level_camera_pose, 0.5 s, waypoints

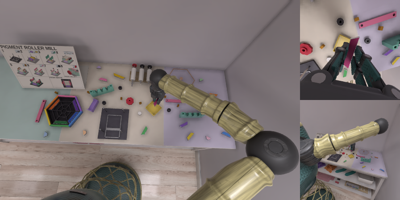R 94 861 333, 9 99 -6, 80 -11 -58, 18. Base. Camera 1000, 5 93 35, 100 -5 0
R523715333509599494580489442018 B500500500

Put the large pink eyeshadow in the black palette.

R479714335516599499599484498008
